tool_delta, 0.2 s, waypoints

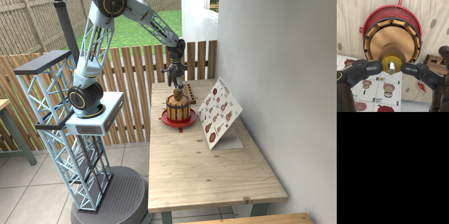R 25 589 1174, 0 100 1, -23 -1 97, 30, tips 0 -30 158, 30 94 176, 0 24 160, -30 99 175. Base. Camera 829, -3 54 84, 100 6 0

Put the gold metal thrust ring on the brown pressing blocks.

R501500503499501499485t500500501i500500500m500499500r500500500 B500500500
